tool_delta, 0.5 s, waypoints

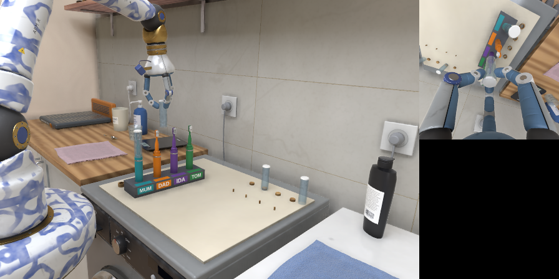R -139 154 977, 10 99 5, -55 2 84, 18, tips 0 -16 145, 16 10 146, -14 9 146. Base. Camera 441, 1 26 97, 100 -3 0

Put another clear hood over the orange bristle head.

R517515503500502500507t500528481i463476466m535479468 B500500500
